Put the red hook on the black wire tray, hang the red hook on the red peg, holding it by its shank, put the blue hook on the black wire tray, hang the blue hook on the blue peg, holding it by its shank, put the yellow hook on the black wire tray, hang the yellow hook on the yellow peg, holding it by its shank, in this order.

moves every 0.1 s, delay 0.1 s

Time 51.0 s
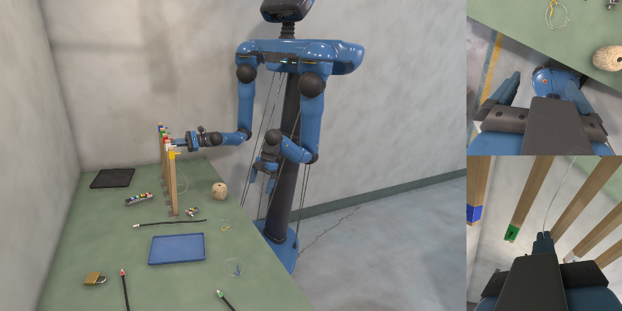C525 R431613514408500462529566431002e526627605 L539645476483598487439500579094e605625527

hold
hold
R501500500
R504501503
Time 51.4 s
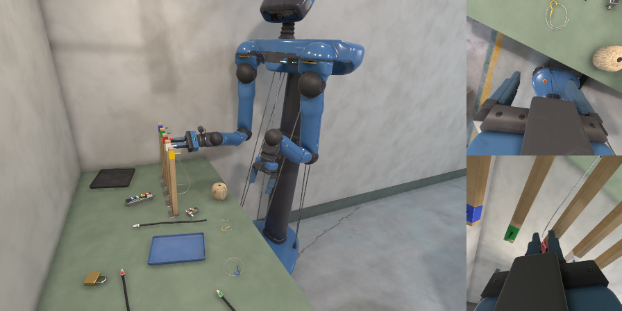C525 R431613514408500462529566431018e526627605 L539645476483598487439500579094e605625527

R509501506
R513502509
R516503510500500500496
R522503510
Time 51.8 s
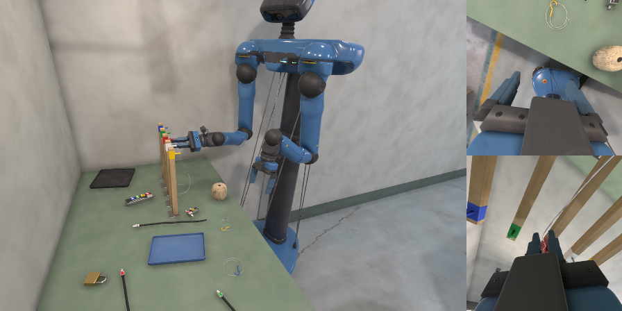C525 R436614517408500462529566431018e528627610 L539645475483598487439500579094e605625527

R528504507500500498500
R536510498503499492500
R541516487506498486500
R536520478507498484500
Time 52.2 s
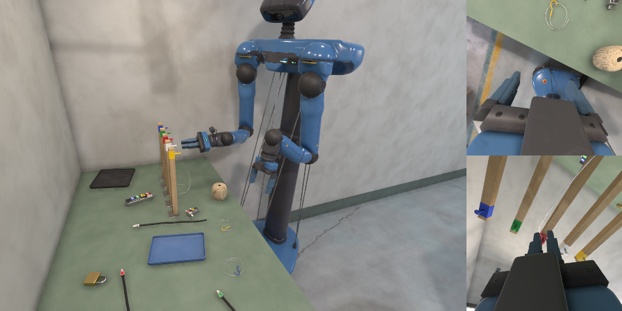C525 R450618518408509461535565433014e527626615 L539645476483598486439500579094e605625527

R528521472507498483500
R520519472507498485500
R514514477505499488500
R507508487503499493500
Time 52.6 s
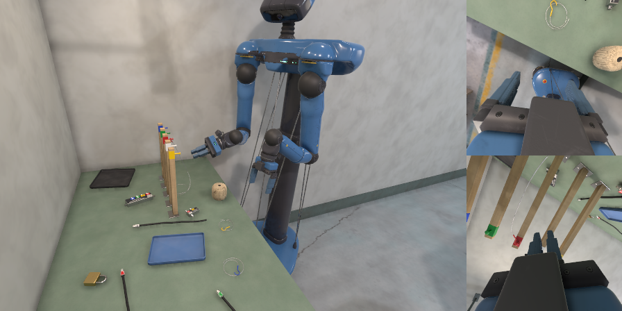C525 R461626506414533460551561440014e523627605 L539645475483598487439500579094e605625527

hold
hold
hold
R500499500 B500501500
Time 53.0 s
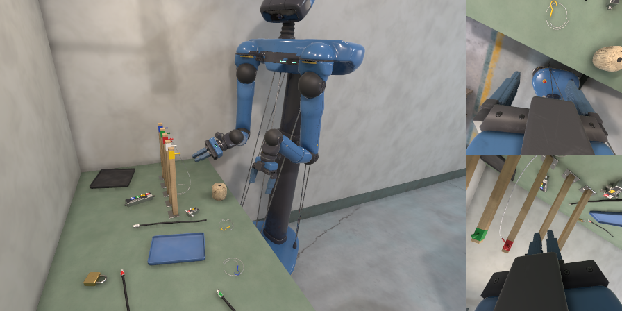C525 R462627504416537460554560441014e523627603 L539645476483598486439500579094e605625527

B503507503
B510518508
B517531513
B522541517
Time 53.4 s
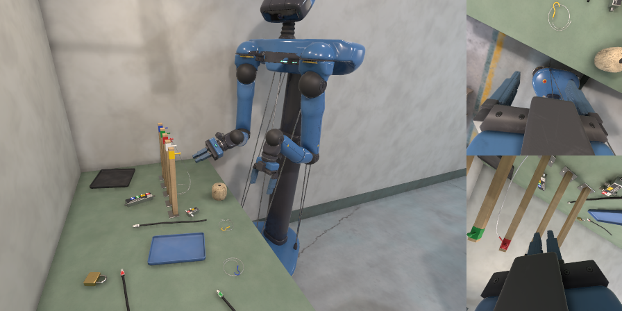C525 R463627501416537459555560441014e523627599 L540645473483598486438501578094e606625523

B526548521
B528551523
B528551522
B525547520
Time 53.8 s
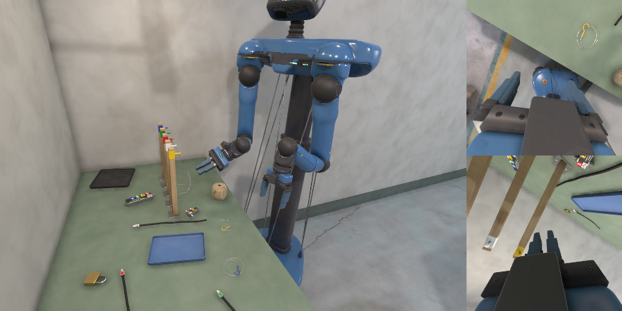C525 R473627465419537454559560446014e526628566 L552646443484598485433500574094e615625497

B521539517
B516529513
B510517508
hold
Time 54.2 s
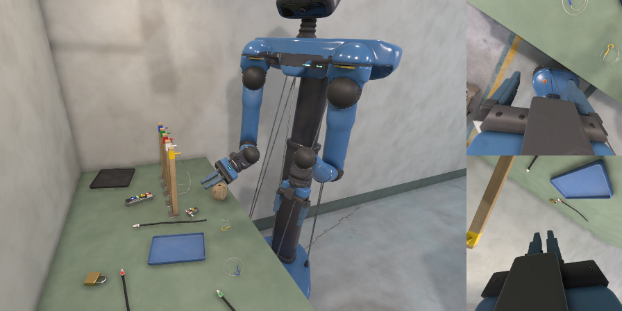C525 R481627443422537450561560449014e529627549 L561646424485598485429500571094e620625484

hold
hold
hold
hold
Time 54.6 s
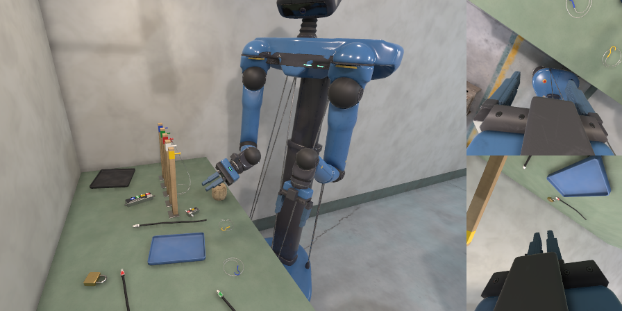C525 R481627444422537450561560448014e529627550 L561645425485598484429500571094e620625484

hold
hold
hold
hold
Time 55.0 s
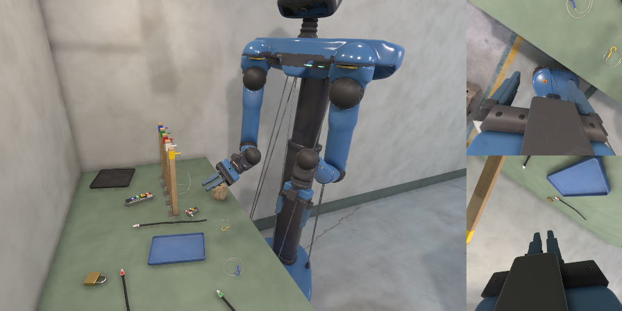C525 R481627442422537450561560449014e529628549 L561646424485598485429500571094e620625484

hold
R501501498496505496500
R502503496491511492500
R504504494487516488500
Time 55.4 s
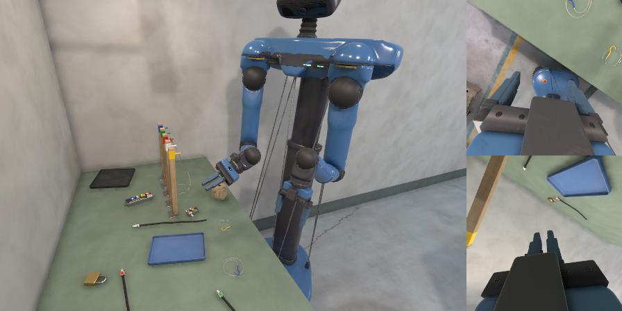C525 R481627443421537451561557445014e529628548 L561645425485598484429500571094e620625484

R505505494485520485500
R505505495483521485500
R505505495483521485500
R506505494483522485500
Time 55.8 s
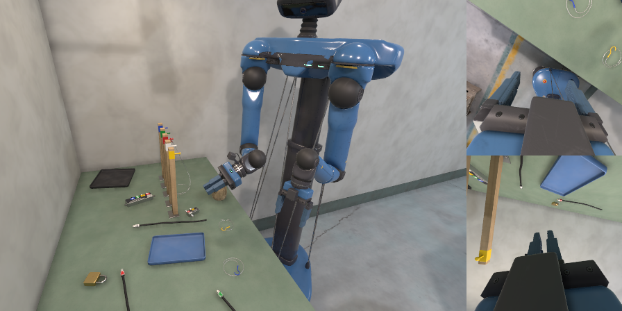C525 R483630440417545466548526416014e529627535 L561645425485598484429500571094e620625484

R506506493483522485500
R506506492483522485500
R506506492482522486500
R506506493482522487500
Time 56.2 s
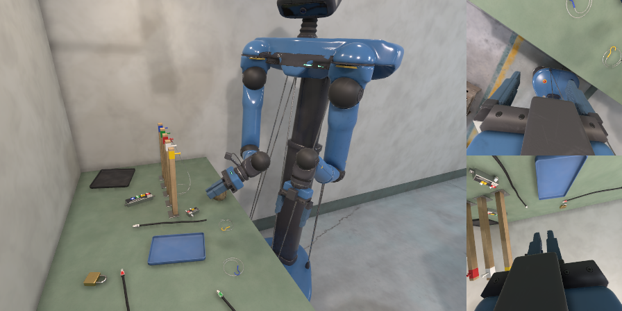C525 R486632437419555480519493402014e530625523 L561645425485598484429500571094e620625484

R506506493483523487500
R506506492482523487500
R506506491482523488500
R507506491483524489500
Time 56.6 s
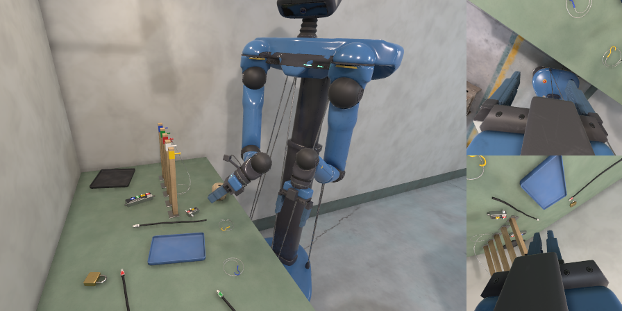C525 R488635433425566491481466408014e530622513 L561645425485598484429500571094e620625484

R508506491483525491500
R509506491482525492500
R510506490482525492500
R509506490483525493500
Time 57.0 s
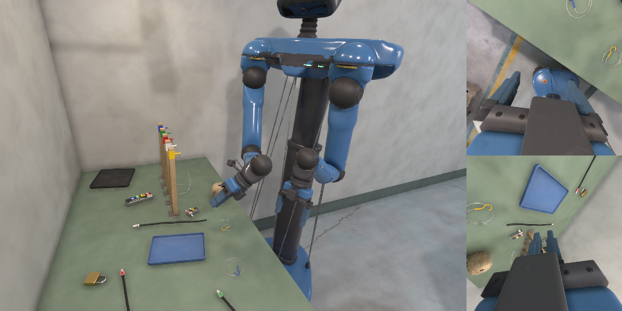C525 R492638429432574499445449434014e530618505 L561645425485598484429500571094e620625484

R508506491483526494500
R508505491483526495500
R508505490484526495500
R508506490484527496500
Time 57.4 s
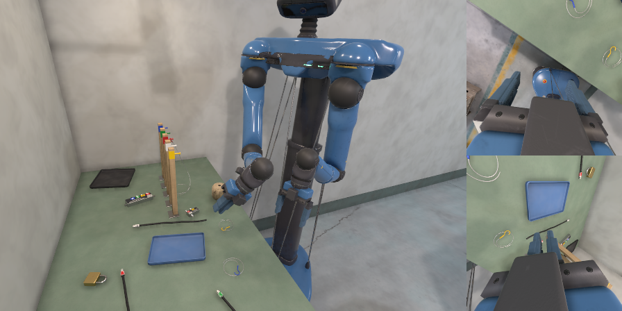C525 R495641425439579504423442475014e530615499 L561645425485598484429500571094e620625484

R507506490484527496500
R507507490485527497500
R506507490486528497500
R506506490486529497500
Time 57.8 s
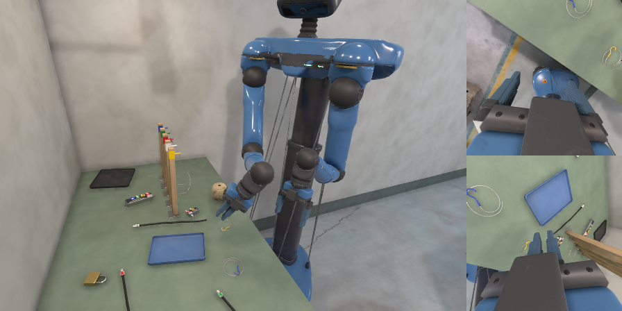C525 R498644420445583509420445522014e529610492 L561645425485598484429500571094e620625484

R506506490487529498500
R507507490488529498500
R507506490489529498500
R508505491489530498500
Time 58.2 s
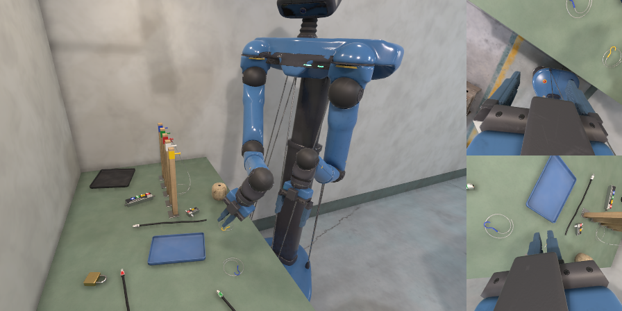C525 R501647416453587516438455564014e529604485 L561645425485598484429500571094e620625484

R509505492490530498500
R510505493490530498500
R510506494490530498500
R510507494490530498500
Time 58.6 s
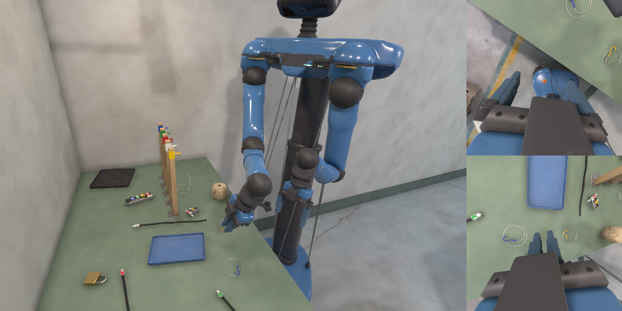C525 R505650412464591522474468591014e527599479 L561645425485598484429500571094e620625484

R510507493490530498500
R509507492490530498500
R508508492491530498500
R507509492491530498500
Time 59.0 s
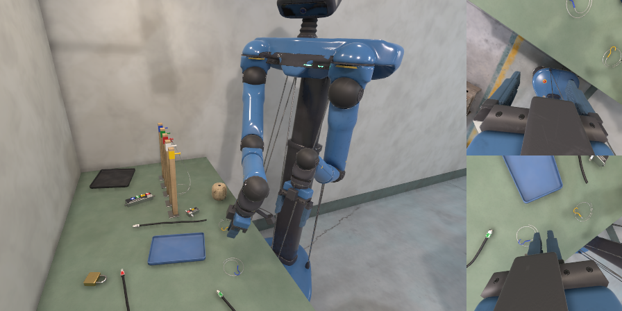C525 R509652409475594522512481597014e526596476 L561645425485598484429500571094e620625484

R506509491491530499500
R506510492492530499500
R506511493492530498500
R506511493491530498500
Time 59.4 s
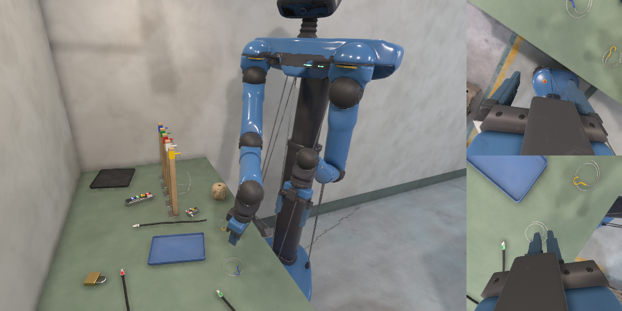C525 R512657405487598518559493581014e524593474 L561645425485598484429500571094e620625484

R505511494491530498500
R504511495492531498500
R503511496492530498500
R502510496493528499500
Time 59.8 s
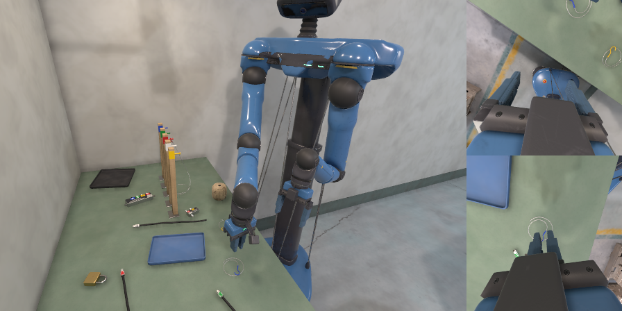C525 R514662402496599509589499546014e523596477 L561645425485598484429500571094e620625484

R502509497494525499500
R501507498495520498500
R500505499496515499500
R500503499498509500500
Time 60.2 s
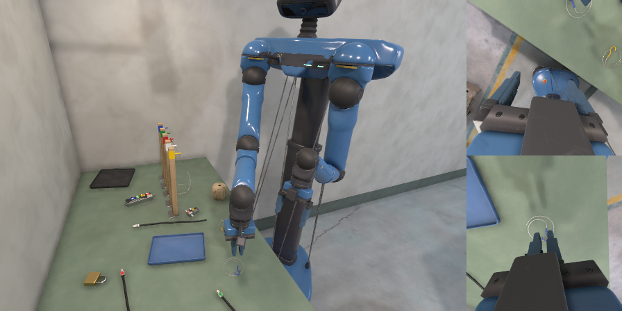C525 R514666401500600501599500513014e522600480 L561645425485598484429500571094e620625484

R501501500499503500500
hold
R500500500
hold
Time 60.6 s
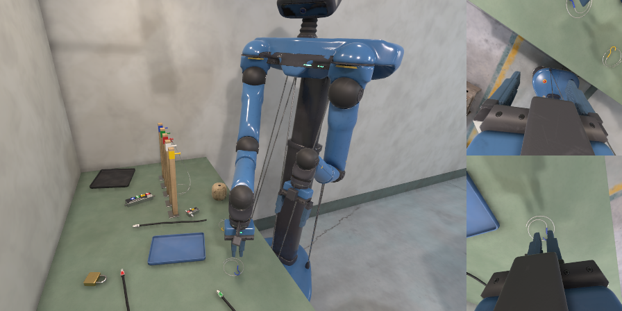C525 R514667401500600500600500507014e522600480 L561645425485598484429500571094e620625484

R500501500
R502511500
R503522499500499500500
R503524499
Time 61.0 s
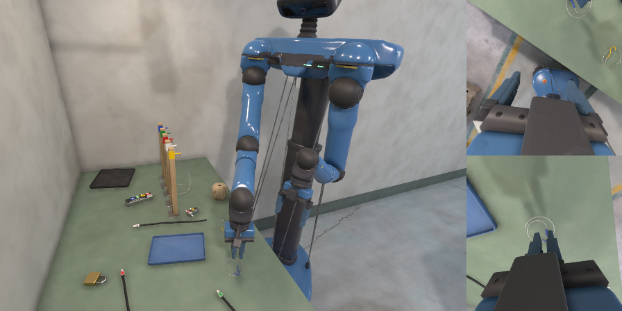C525 R515670401500600500600500508014e522600480 L561645425485598484429500571094e620625484

R502519499500499500500
R502515500
R501510500
R500507500
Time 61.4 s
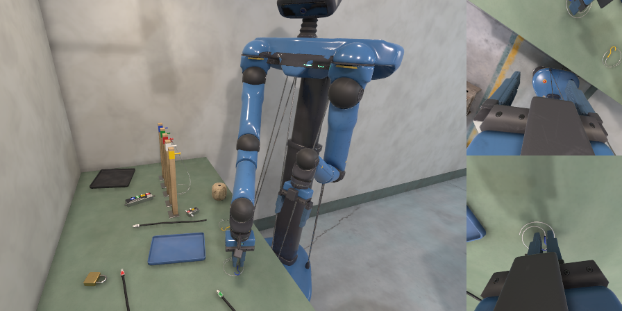C525 R516679401500600500600500509014e523596476 L561645425485598484429500571094e620625484

hold
R500501500
R500501500500500500486
hold
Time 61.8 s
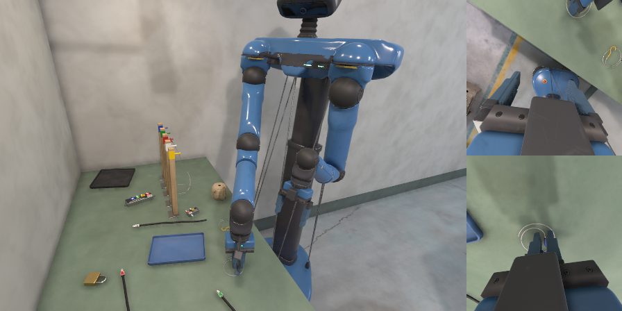C525 R516680400500600500600500509014e522594475 L561645425485598484429500571094e620625484

hold
hold
hold
hold
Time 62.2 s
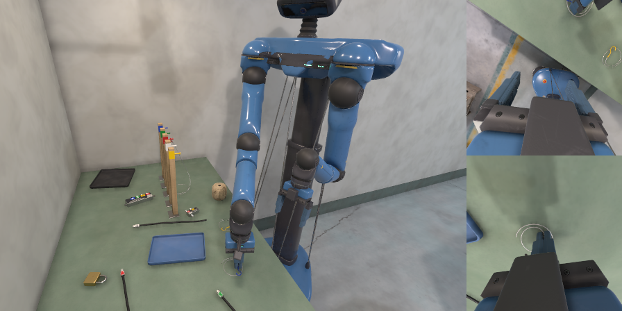C525 R516680400500600500600500509002e522594475 L561645425485598484429500571094e620625484

hold
hold
hold
R499483499499495504500
R498464499498489508500
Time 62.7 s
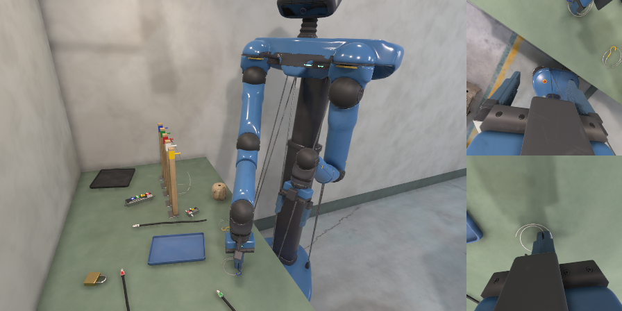C525 R515677400498600500599502512002e523597477 L561645425485598484429500571094e620625484

R497450500497485510500
R497442500497484512500
R497437499496483513500
R497435498495482514500
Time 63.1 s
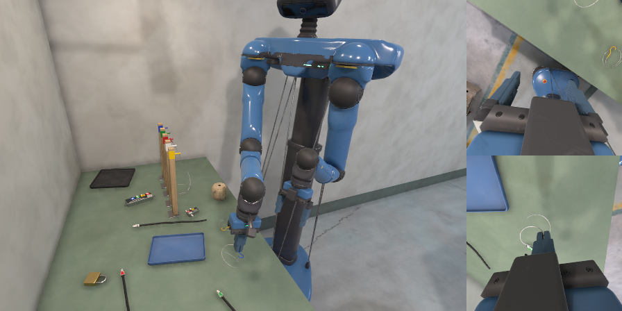C525 R514653400482598492592520534002e527604484 L561645425485598484429500571094e620625484

R497434497495482514500
R497434497495482514500
R498434497495482514500
R498433497495482514500
